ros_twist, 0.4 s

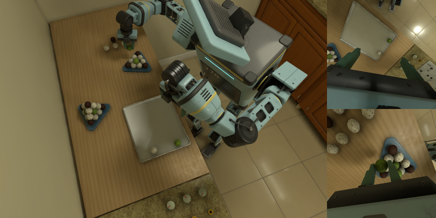R 258 -561 105, 0 -2 -100, -70 72 -2, 33. L 431 -3 325, 0 0 -100, 0 100 0, 110. Base. Camera 772 315 1151, -32 -35 -88, -74 68 -1

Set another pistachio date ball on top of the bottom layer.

right_twist: {linear: {x: -0.032, y: 0.144, z: -0.008}, angular: {x: 0.01, y: 0.00, z: 0.04}}
right_gripper: {position: 0.032}
left_twist: {linear: {x: 0.000, y: 0.000, z: 0.000}, angular: {x: 0.00, y: 0.00, z: 0.00}}
left_gripper: {position: 0.110}
cmd_vel: {linear: {x: 0.000, y: 0.000}, angular: {z: 0.000}}
